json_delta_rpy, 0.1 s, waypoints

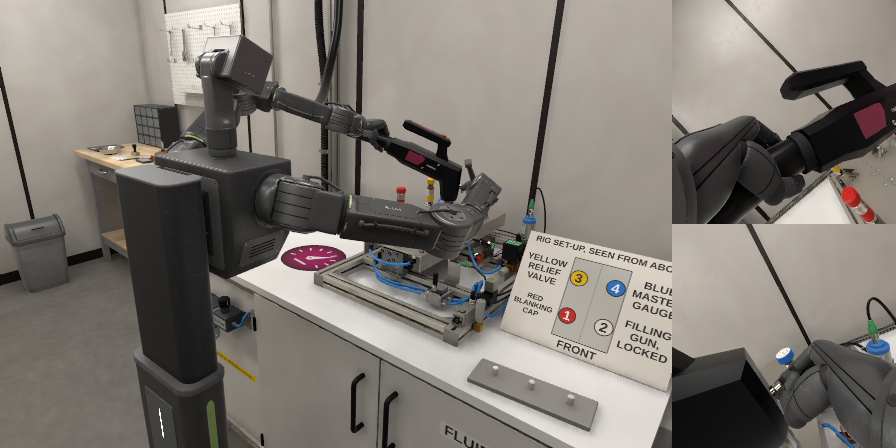R 736 -257 297, 34 88 -34, 93 -36 0, 0, tips 18 37 68, 15 43 105, 5 36 62, -9 34 56, -19 32 50. L 642 -30 419, 59 -5 -81, -80 10 -59, 13, tips 16 -15 102, 18 -50 107, 4 -31 101, -9 -39 99, -22 -43 91. Base. Camera -543 -817 650, 73 60 -33, 64 -77 0

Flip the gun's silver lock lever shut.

{"right": {"position": {"x": -9.0, "y": -4.3, "z": -10.5}, "rotation": {"roll": -0.1, "pitch": 0.2, "yaw": -0.8}, "thumb": {"thumb_x": 0.0, "thumb_y": 0.3, "thumb_z": 0.1}, "index": {"index_x": 0.1, "index_y": -1.7, "index_z": -0.2}, "middle": {"middle_x": 0.0, "middle_y": 0.0, "middle_z": -0.1}, "ring": {"ring_x": 0.0, "ring_y": 0.0, "ring_z": -0.1}, "little": {"little_x": 0.0, "little_y": 0.0, "little_z": -0.1}}, "left": {"position": {"x": -3.5, "y": 0.4, "z": 4.3}, "rotation": {"roll": -0.1, "pitch": 1.5, "yaw": -1.2}, "grip": 0.01, "thumb": {"thumb_x": 2.0, "thumb_y": -46.3, "thumb_z": -21.1}, "index": {"index_x": -5.0, "index_y": 38.3, "index_z": -21.5}, "middle": {"middle_x": 0.7, "middle_y": 6.2, "middle_z": -5.3}, "ring": {"ring_x": 0.0, "ring_y": 0.1, "ring_z": -0.1}, "little": {"little_x": -1.0, "little_y": 0.3, "little_z": 0.0}}, "base": {"forward": 0.0, "left": -0.1, "turn_left": 0.0}}
